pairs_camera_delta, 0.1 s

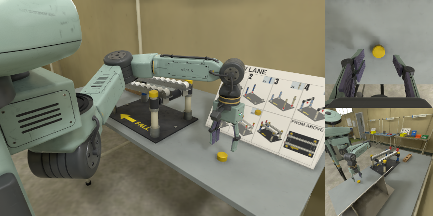R 210 116 730, 2 91 42, 70 29 -66, 62. Base. Camera 485, -2 -91 -42

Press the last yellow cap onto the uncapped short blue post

position x=+0 y=+3 z=+2 rotation rx=-0.1 ry=+0.0 rz=+0.0 | base forward=+0 left=+0 turn_left=+0.0
